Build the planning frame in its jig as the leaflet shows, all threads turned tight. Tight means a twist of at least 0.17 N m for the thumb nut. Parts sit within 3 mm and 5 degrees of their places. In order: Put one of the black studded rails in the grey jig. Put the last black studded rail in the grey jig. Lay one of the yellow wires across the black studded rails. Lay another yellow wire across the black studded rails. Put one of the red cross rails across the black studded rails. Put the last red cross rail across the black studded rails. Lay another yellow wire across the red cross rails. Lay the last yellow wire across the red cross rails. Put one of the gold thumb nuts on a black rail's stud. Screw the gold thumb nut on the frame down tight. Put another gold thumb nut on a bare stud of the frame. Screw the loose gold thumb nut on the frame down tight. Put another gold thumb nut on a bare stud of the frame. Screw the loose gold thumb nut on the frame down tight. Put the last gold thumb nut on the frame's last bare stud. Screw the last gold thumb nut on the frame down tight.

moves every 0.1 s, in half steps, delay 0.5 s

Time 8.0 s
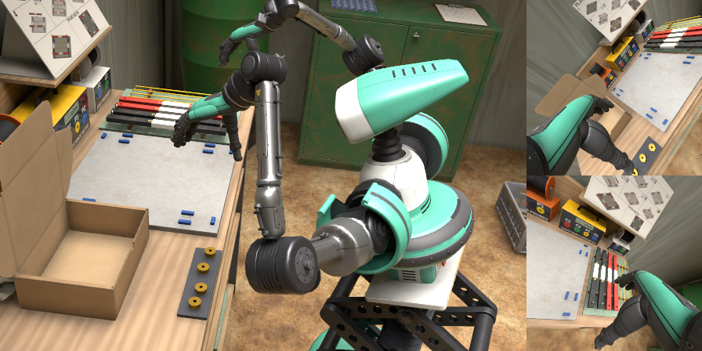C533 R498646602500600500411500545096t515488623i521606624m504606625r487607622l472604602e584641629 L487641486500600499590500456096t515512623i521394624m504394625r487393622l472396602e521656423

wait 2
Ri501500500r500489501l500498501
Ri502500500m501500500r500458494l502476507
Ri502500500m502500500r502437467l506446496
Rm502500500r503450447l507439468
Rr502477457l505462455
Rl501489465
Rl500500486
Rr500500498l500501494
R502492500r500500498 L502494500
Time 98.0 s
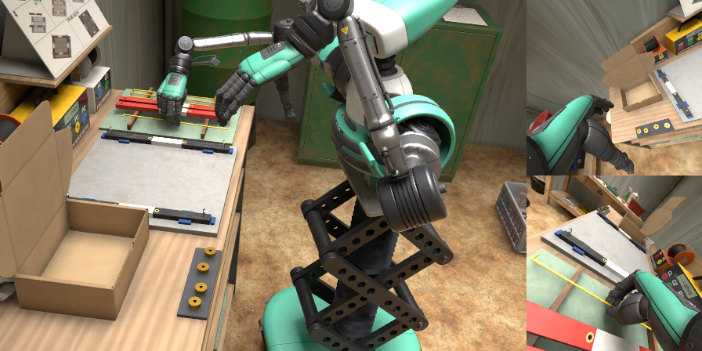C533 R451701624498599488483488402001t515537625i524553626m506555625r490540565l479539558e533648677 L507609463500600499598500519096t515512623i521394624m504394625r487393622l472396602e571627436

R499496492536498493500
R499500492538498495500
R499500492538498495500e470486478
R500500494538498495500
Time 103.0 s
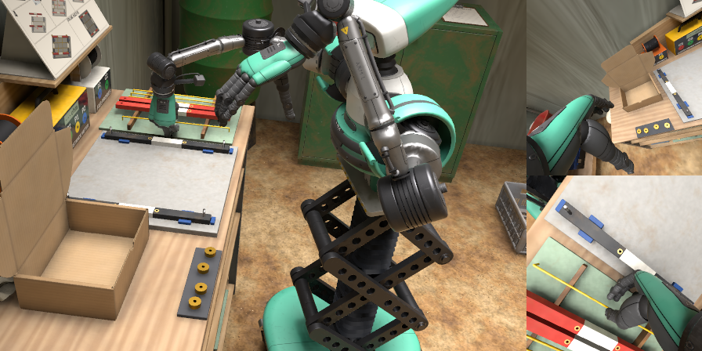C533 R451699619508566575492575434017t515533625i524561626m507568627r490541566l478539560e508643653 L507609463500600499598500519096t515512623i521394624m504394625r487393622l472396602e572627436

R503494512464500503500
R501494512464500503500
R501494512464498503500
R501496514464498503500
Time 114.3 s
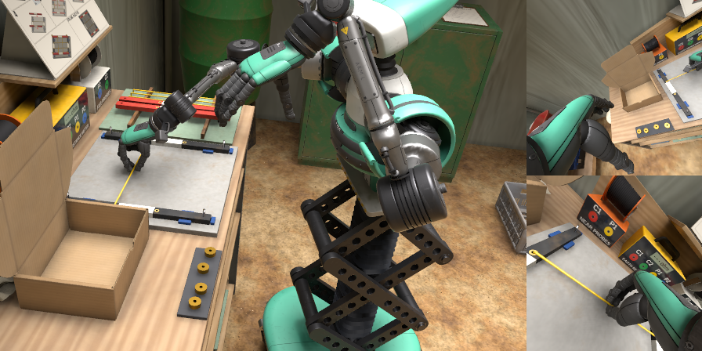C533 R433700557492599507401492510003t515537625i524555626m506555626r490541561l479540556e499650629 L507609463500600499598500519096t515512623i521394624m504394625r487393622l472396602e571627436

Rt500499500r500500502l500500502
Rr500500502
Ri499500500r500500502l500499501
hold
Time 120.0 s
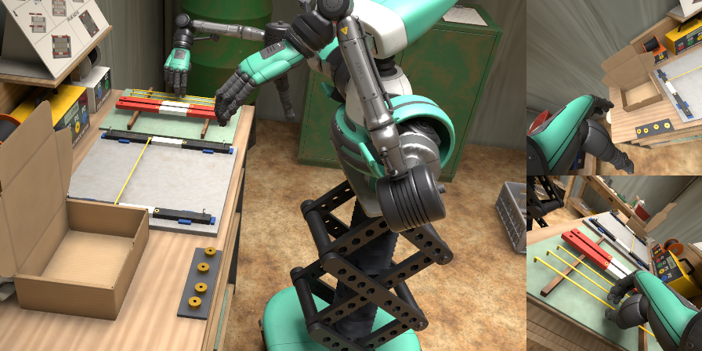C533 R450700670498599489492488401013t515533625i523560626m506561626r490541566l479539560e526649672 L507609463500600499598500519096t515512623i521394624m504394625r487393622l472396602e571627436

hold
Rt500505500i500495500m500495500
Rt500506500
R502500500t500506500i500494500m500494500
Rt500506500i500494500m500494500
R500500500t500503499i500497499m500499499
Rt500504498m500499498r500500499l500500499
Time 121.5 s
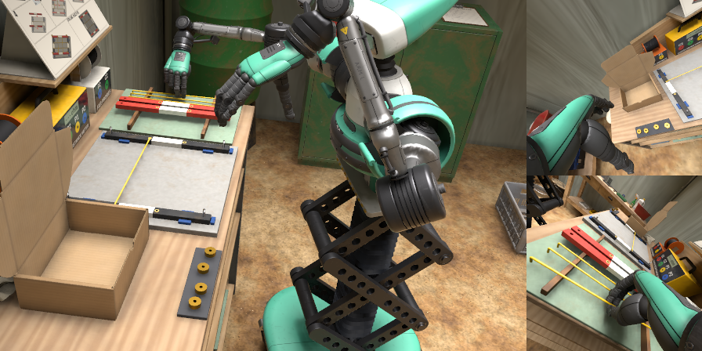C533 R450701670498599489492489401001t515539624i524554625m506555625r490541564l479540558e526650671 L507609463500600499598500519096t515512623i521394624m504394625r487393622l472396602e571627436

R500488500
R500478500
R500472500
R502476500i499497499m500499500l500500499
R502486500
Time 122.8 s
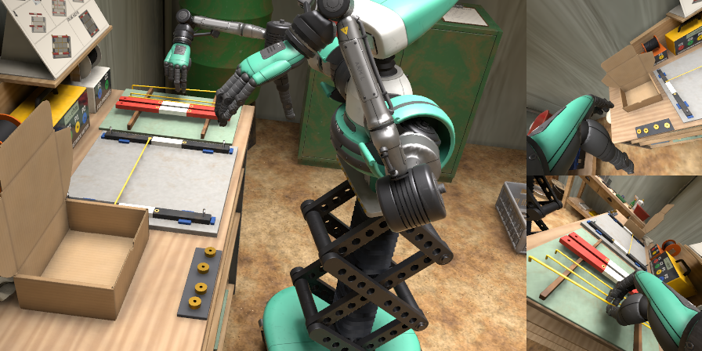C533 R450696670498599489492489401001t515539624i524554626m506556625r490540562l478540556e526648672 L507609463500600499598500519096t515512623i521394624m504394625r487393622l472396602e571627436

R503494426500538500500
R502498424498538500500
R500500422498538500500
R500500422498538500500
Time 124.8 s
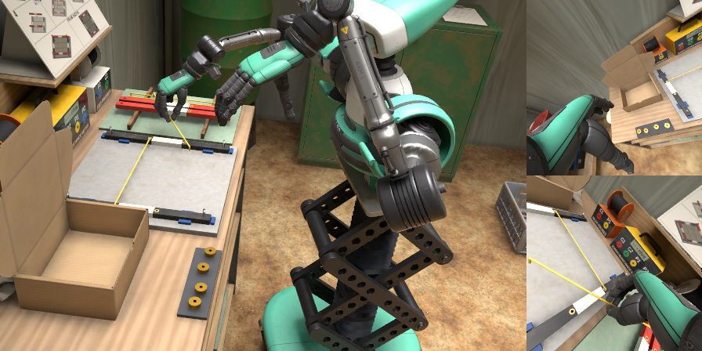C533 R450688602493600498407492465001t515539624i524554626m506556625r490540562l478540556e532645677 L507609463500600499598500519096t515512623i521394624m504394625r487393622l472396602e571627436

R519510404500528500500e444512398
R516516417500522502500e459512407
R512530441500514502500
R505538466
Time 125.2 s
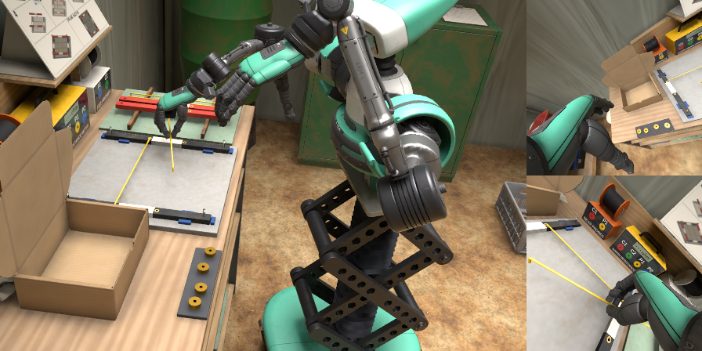C533 R454689580493600500401493491001t515539624i524554626m506556625r490540562l478540556e515649661 L507609463500600499598500519096t515512623i521394624m504394625r487393622l472396602e571627436

R501526486
hold
hold
R502498500
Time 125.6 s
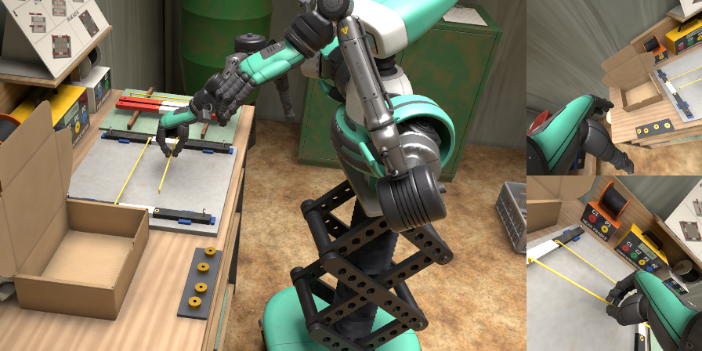C533 R458691559492600502401492512001t515539624i524554626m506556625r490540562l478540556e503651640 L507609463500600499598500519096t515512623i521394624m504394625r487393622l472396602e571627436

hold
hold
hold
R500502500
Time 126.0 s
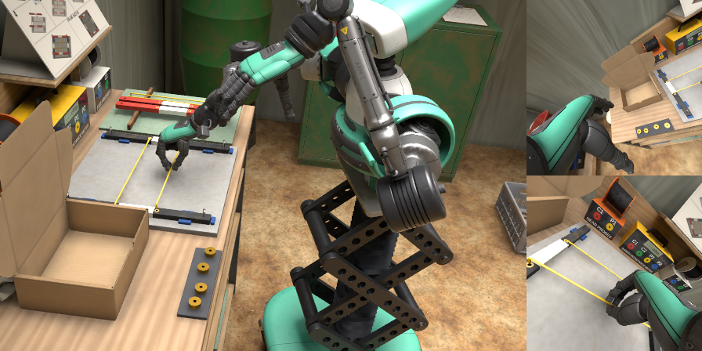C533 R458696554492600502401492514001t515539624i524554626m506556625r490540562l478540556e501653635 L507609463500600499598500519096t515512623i521394624m504394625r487393622l472396602e571627436

R500504500500502502500
R502504500
R502504500
hold
hold
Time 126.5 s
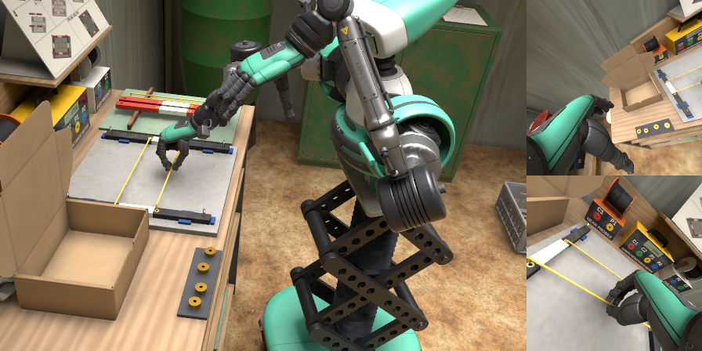C533 R458696554492600502401492514001t515539624i524554626m506556625r490540562l478540556e501653635 L507609463500600499598500519096t515512623i521394624m504394625r487393622l472396602e571627436

hold
hold
hold
R500500502
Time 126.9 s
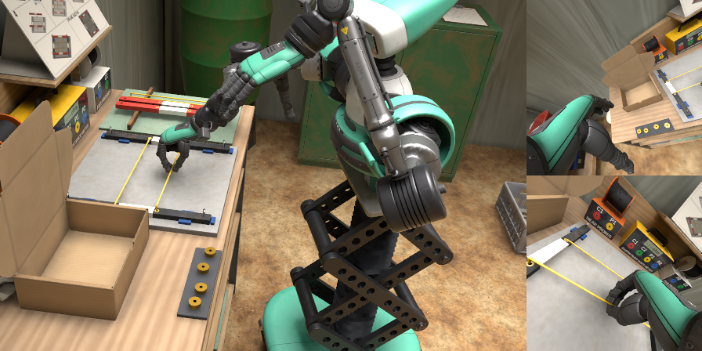C533 R458697554491600502402491515001t515539624i524554626m506556625r490540562l478540556e501654635 L507609463500600499598500519096t515512623i521394624m504394625r487393622l472396602e571627436

R500500502498498500500
R500500502
hold
hold
hold
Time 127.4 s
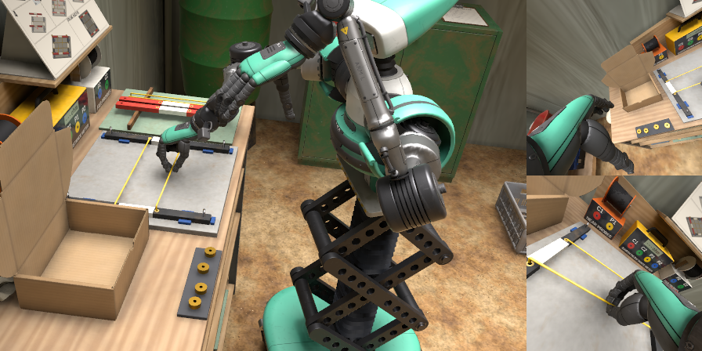C533 R458697554491600502402491515001t515539624i524554626m506556625r490540562l478540556e501654635 L507609463500600499598500519096t515512623i521394624m504394625r487393622l472396602e571627436

hold
R502500502
R502500504
hold
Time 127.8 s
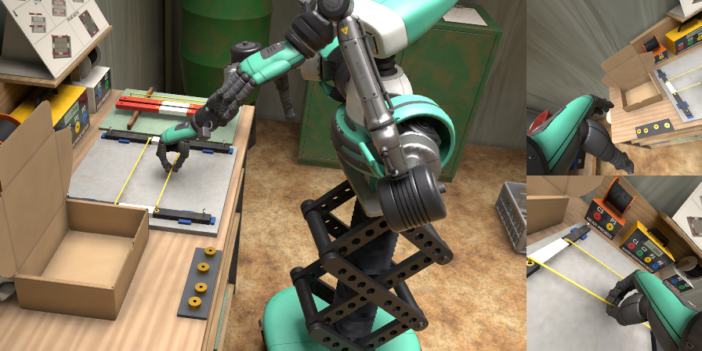C533 R458698555491600501401491514001t515539624i524554626m506556625r490540562l478540556e502654636 L507609463500600499598500519096t515512623i521394624m504394625r487393622l472396602e571627436

hold
hold
hold
hold
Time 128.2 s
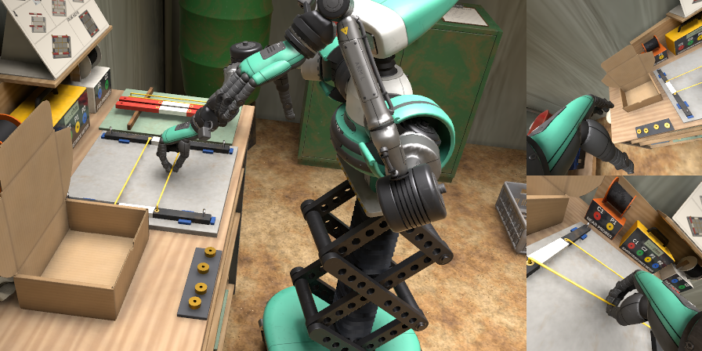C533 R459698555491600501401491514001t515539624i524554626m506556625r490540562l478540556e502654636 L507609463500600499598500519096t515512623i521394624m504394625r487393622l472396602e571627436

R500502500
R500504500
R500504500
R500504500
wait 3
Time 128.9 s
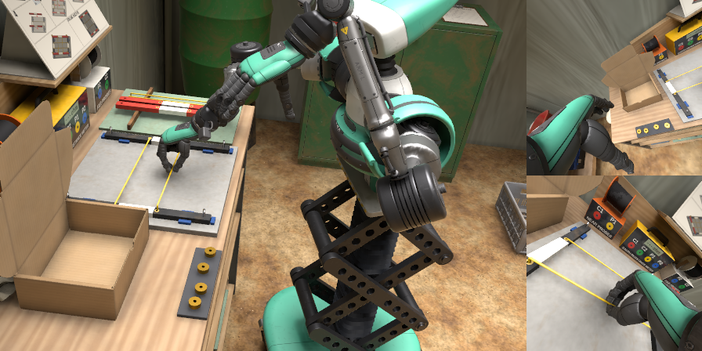C533 R458698555491600501401491514001t515539624i524554626m506556625r490540562l478540556e502654636 L507609463500600499598500519096t515512623i521394624m504394625r487393622l472396602e571627436

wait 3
R502502500
R502504500
R500506500
R500506500
R500506500
R500504500
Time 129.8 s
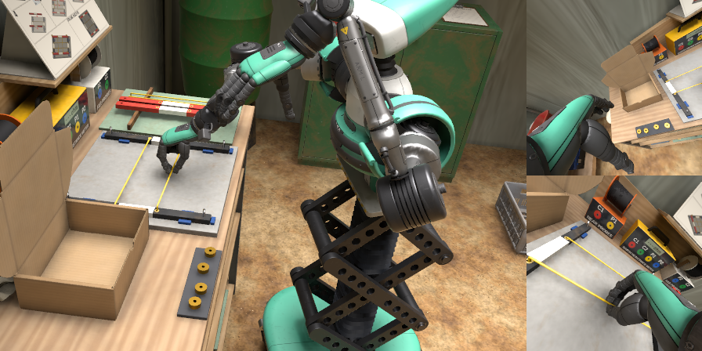C533 R458699555491600501401491514001t515539624i524554626m506556625r490540562l478540556e502655636 L507609463500600499598500519096t515512623i521394624m504394625r487393622l472396602e571627436

hold
hold
hold
Rt501501500i500499500
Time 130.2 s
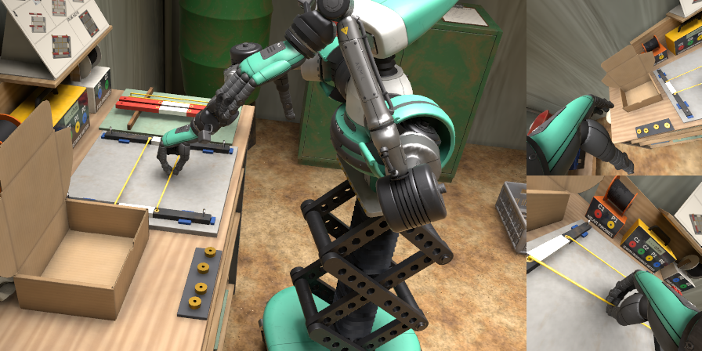C533 R459700555491600501401491514001t515539624i524554626m506556625r490540562l478540556e502655636 L507609463500600499598500519096t515512623i521394624m504394625r487393622l472396602e571627436

Rt501500500i500499500m500499500
Rt500499500i500501500m500501500
Rt500499500i500502500m500502500
Rt500498500i500503500m500503500
Rt500497500i500503500m500504500
Rt500492500i500509500m500508500r500500502l500500502
Rt500489500i500511500m500510500
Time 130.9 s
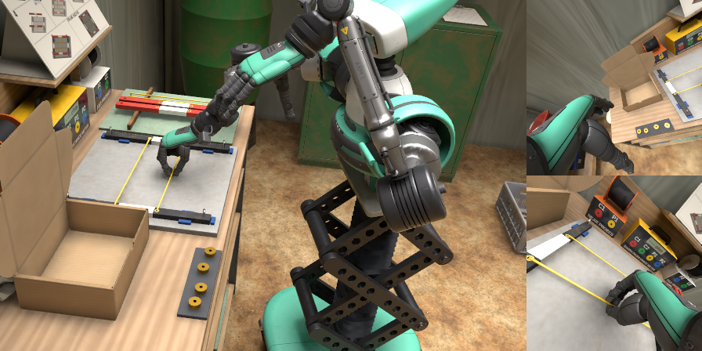C533 R458701555491600501401491514002t516538625i524554626m506556626r490540562l478540556e502656636 L507609463500600499598500519096t515512623i521394624m504394625r487393622l472396602e571627436

Rr500500502
Rr500500502l500500502
Rr500500502
hold
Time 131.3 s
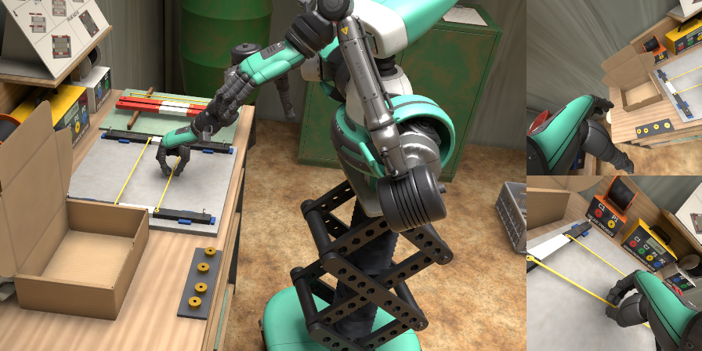C533 R459701555491600501401491514008t515535625i524558626m506560626r490540562l478540556e502656636 L507609463500600499598500519096t515512623i521394624m504394625r487393622l472396602e571627436

Rl501500501
hold
hold
hold
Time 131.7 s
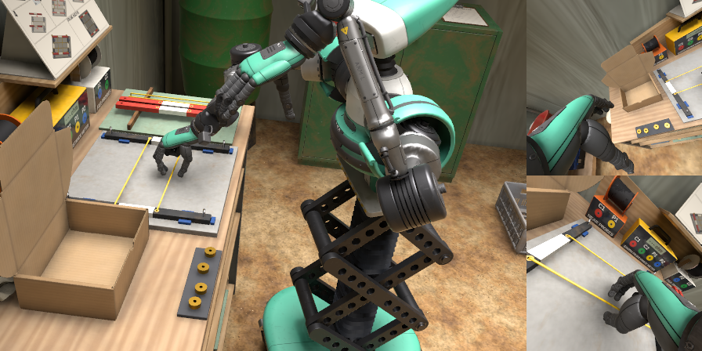C533 R458701555491600501401491514028t515525625i524568626m506569626r490540565l478539559e502656636 L507609463500600499598500519096t515512623i521394624m504394625r487393622l472396602e571627436

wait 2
R500482502
R500454502
R499438510500494500500e499468516
R494442527500482498500
R489458543502472498500
R488478553502464498500
R488492557500462496500
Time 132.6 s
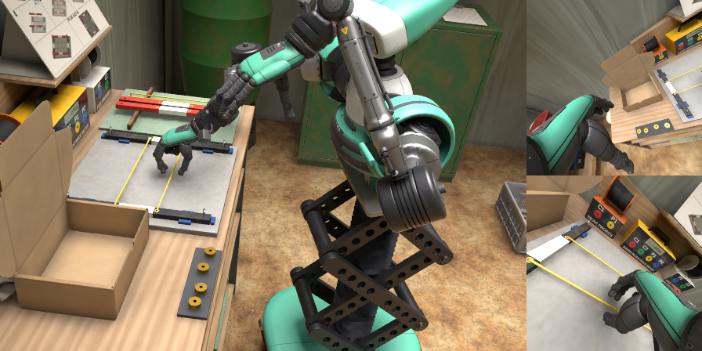C533 R458698555491600501401491514028t515525625i524568626m506569626r490540566l479539560e502655636 L507609463500600499598500519096t515512623i521394624m504394625r487393622l472396602e571627436

R488494557500462496500
R488494557502462496500
R488494555502462498500
R488494555500462498500
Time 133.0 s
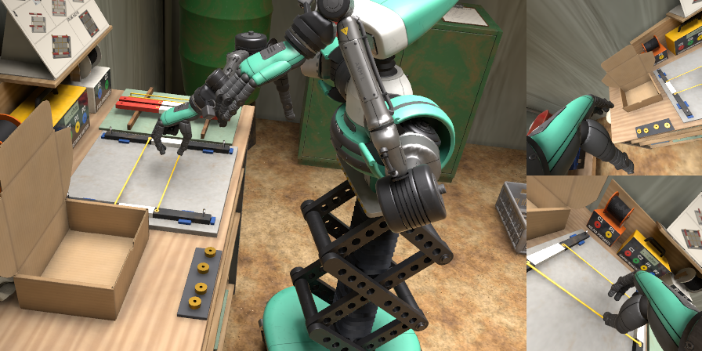C533 R457687561492600501400492499028t515525625i524568626m506569626r490540566l479539560e504650644 L507609463500600499598500519096t515512623i521394624m504394625r487393622l472396602e571627436

R488494557500462496500
R488496559502462496500e537486535
R488496557502462498500
R488494557502462498500
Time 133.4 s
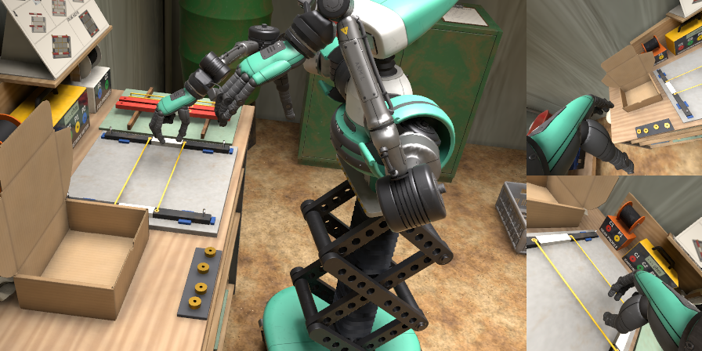C533 R454686574495600500405495470028t515525625i524568626m506569626r490540566l479539560e513648659 L507609463500600499598500519096t515512623i521394624m504394625r487393622l472396602e571627436

R490498561502462498500
R491498563500462498500
R493498563500462498500
R495500565502462498500
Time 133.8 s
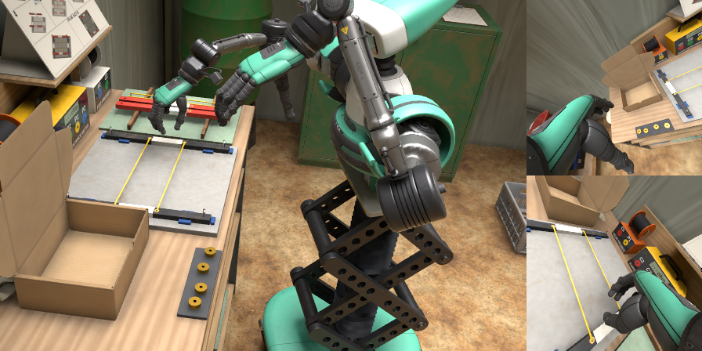C533 R452685586497600499417497444028t515525625i524568626m506569626r490540566l479539560e522647669 L507609463500600499598500519096t515512623i521394624m504394625r487393622l472396602e571627436

R495502567502460500500
R495502569500460500500
R497502568500462500500
R499502570502462500500
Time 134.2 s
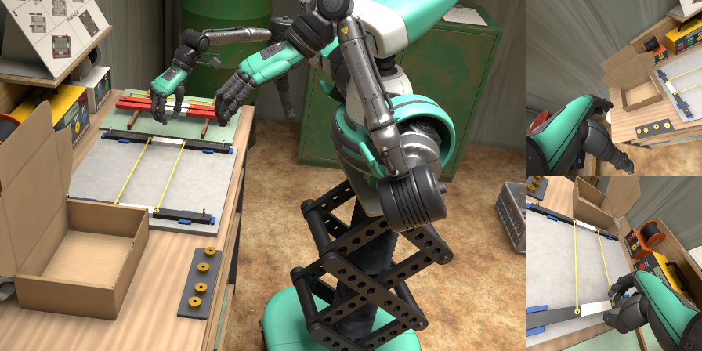C533 R450684599499600499436498423028t515525625i524568626m506569626r490540566l479539560e528646673 L507609463500600499598500519096t515512623i521394624m504394625r487393622l472396602e571627436

R499502570502460500500
R497508568500464500500
R495516569500470500500
R495524563502478500500e489500493
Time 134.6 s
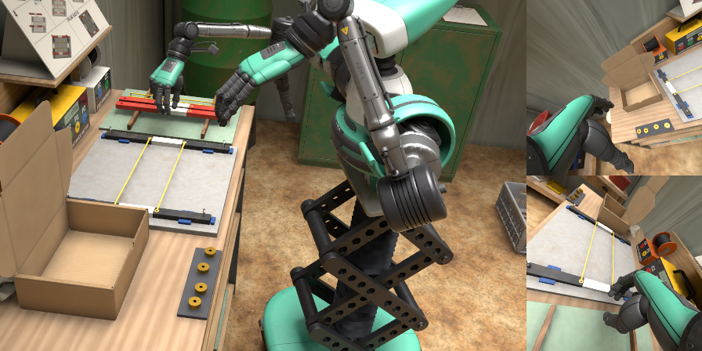C533 R449685614499600499460499408028t515525625i524568626m506569626r490540566l479539560e530646675 L507609463500600499598500519096t515512623i521394624m504394625r487393622l472396602e571627436

R496530550502488500500e496500496
R496526534
R499512514
R500502502
